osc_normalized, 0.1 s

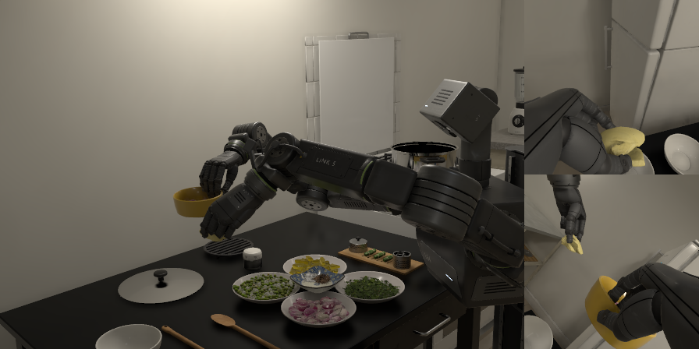R 599 -119 393, 28 39 -88, 51 71 48, 0, tips 17 37 102, 19 51 104, 4 40 106, -11 41 101, -23 50 91. L 617 104 387, 34 -54 -77, -76 -64 11, 17, tips 12 -18 105, 12 -60 105, 5 -36 60, -8 -34 54, -18 -33 48. Base. Camera 629 1132 728, -10 -97 -23, -99 11 -4

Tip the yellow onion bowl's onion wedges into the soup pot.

[-0.002, -0.004, 0.000, 0.000, 0.000, 0.000, 1.00, 0.000, 0.000, 0.000, 0.000, 0.000, 0.000, 0.000, 0.000, 0.000, 0.000, 0.000, 0.000, 0.000, 0.000, 0.000, -0.002, -0.004, 0.001, 0.000, 0.000, 0.000, 0.67, 0.000, 0.000, 0.000, 0.000, 0.000, 0.000, 0.000, 0.000, 0.000, 0.000, 0.000, 0.000, 0.000, 0.000, 0.000, -0.164, -0.023, -0.039]
